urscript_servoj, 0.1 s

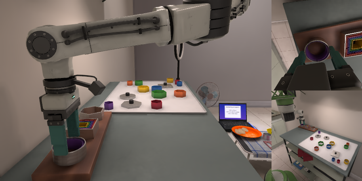R joints -80 75 88 52 -77 -82 11, 730 470 65, 0 0 -100, 28 -96 0, 75. Torso joints 435. Base. Camera 446 818 289, 29 -92 -25, -96 -29 -3
servoj([-1.3995, 1.3114, 1.5394, 0.9150, -1.3462, -1.4398, 0.1948])
rq_move(52)
set_torso([0.435])
set_base([0.000, 0.000, 0.0000])

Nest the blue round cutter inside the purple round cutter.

servoj([-1.4028, 1.3143, 1.5381, 0.9238, -1.3467, -1.4445, 0.1899])
rq_move(33)
set_base([0.000, 0.000, -0.0002])
